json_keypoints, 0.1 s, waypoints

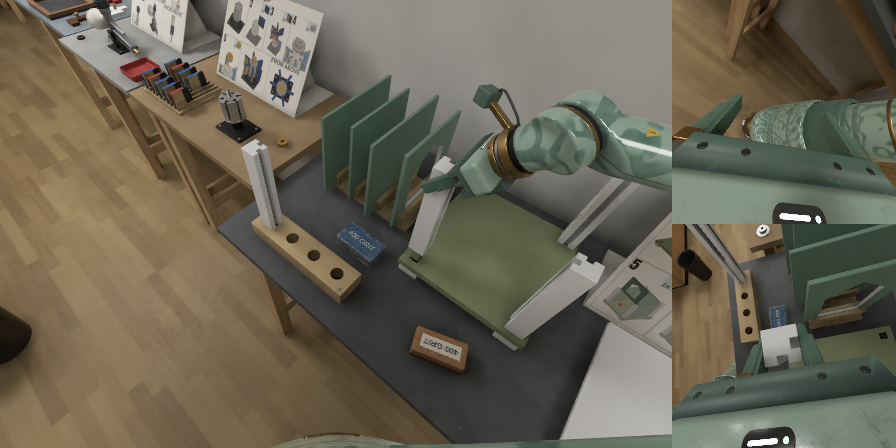R 504 -190 1080, 45 46 -77, 71 -70 1, 36. L 110 351 746, 54 -57 -62, -41 -82 40, 110. Base. Head -2 52. Camera 109 -3 1475, 61 -3 -79, -4 -100 0
{"right": {"points": [449.5, -245.1, 1172.0, 483.8, -170.9, 1079.9, 523.7, -210.0, 1080.2]}, "left": {"points": [45.2, 419.7, 820.1, 83.0, 297.6, 772.3, 136.4, 403.9, 719.7]}, "base": [0.0, 0.0, 0.000], "head": [-0.041, 0.912]}

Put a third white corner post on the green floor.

{"right": {"points": [449.1, -244.6, 1164.7, 486.8, -174.1, 1072.5, 519.3, -206.1, 1072.5]}, "left": {"points": [45.4, 419.4, 820.2, 83.0, 297.2, 772.6, 136.8, 403.3, 720.1]}, "base": [0.1, -0.2, 0.000]}
